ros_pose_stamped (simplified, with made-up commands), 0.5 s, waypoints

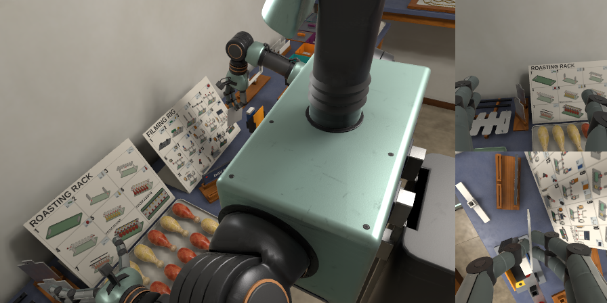R 504 -462 306, 16 3 -99, 93 -35 14, 0, tips 0 -8 145, 12 6 146, -12 6 146. L 452 237 383, 98 -7 -18, -10 -99 -11, 126, tips 0 75 145, 12 -74 147, -12 -74 147. Base. Camera -22 327 1000, 43 -58 -69, -85 -51 -11
right_pose: {position: {x: 0.5035, y: -0.4616, z: 0.3063}, orientation: {x: 0.817, y: 0.571, z: 0.074, w: 0.033}}
right_gripper: {position: 0.0000}
right_thumb: {thumb_x: 0.0000, thumb_y: -0.0085, thumb_z: 0.1447}
right_index: {index_x: 0.0115, index_y: 0.0063, index_z: 0.1462}
right_middle: {middle_x: -0.0115, middle_y: 0.0063, middle_z: 0.1462}
left_pose: {position: {x: 0.4520, y: 0.2371, z: 0.3834}, orientation: {x: -0.765, y: 0.073, z: -0.640, w: 0.012}}
left_gripper: {position: 0.1261}
left_thumb: {thumb_x: 0.0000, thumb_y: 0.0751, thumb_z: 0.1454}
left_index: {index_x: 0.0115, index_y: -0.0741, index_z: 0.1465}
left_middle: {middle_x: -0.0115, middle_y: -0.0741, middle_z: 0.1465}
base: {forward: 0.0000, left: 0.0000, turn_left: 0.000}

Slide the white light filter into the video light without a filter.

right_pose: {position: {x: 0.5061, y: -0.5068, z: 0.3423}, orientation: {x: 0.792, y: 0.606, z: 0.070, w: 0.032}}
right_thumb: {thumb_x: 0.0000, thumb_y: 0.0062, thumb_z: 0.1374}
right_index: {index_x: 0.0115, index_y: -0.0055, index_z: 0.1409}
right_middle: {middle_x: -0.0115, middle_y: -0.0056, middle_z: 0.1410}
left_pose: {position: {x: 0.4523, y: 0.2370, z: 0.3833}, orientation: {x: -0.766, y: 0.073, z: -0.639, w: 0.012}}
base: {forward: 0.0000, left: -0.0002, turn_left: 0.000}
